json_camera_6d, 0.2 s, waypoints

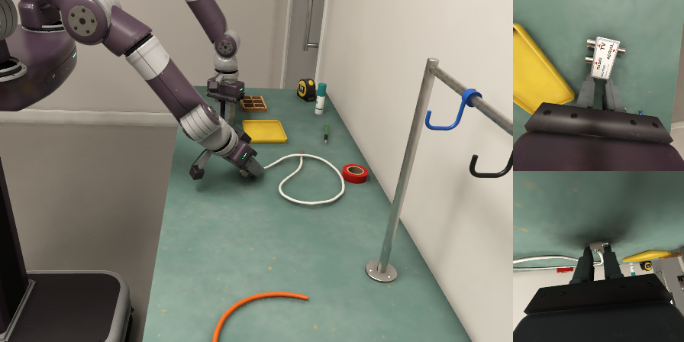R -9 -8 1118, 47 41 79, -69 -40 61, 21. L -91 -141 1358, -6 87 49, -88 -28 38, 19. Camera 557, 6 -87 -49
{"right": {"position": [-0.009, -0.008, 1.118], "rotation": [-0.559, 0.824, -0.093, -0.686, -0.396, 0.611], "gripper": 0.021}, "left": {"position": [-0.091, -0.141, 1.358], "rotation": [-0.467, 0.407, -0.785, -0.882, -0.279, 0.380], "gripper": 0.019}}

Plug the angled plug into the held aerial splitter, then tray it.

{"right": {"position": [-0.008, -0.005, 1.119], "rotation": [-0.564, 0.820, -0.096, -0.685, -0.400, 0.609], "gripper": 0.022}, "left": {"position": [-0.091, -0.139, 1.359], "rotation": [-0.471, 0.402, -0.785, -0.879, -0.285, 0.381], "gripper": 0.019}}
